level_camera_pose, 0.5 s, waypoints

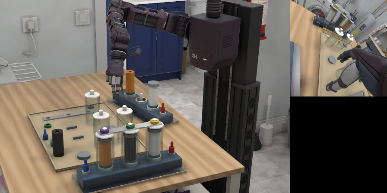R -100 708 1793, 1 100 0, -19 0 -98, 69, tips 12 -2 104, 20 80 105, 5 80 106, -8 34 55, -18 33 50. Base. Camera 847, 0 38 92, 100 -1 0
R475677698501600500481500402069t500500500i500500500m500500500r500500500l500500500 B500500500

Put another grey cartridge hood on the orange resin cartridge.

R469692674499600500457500410070
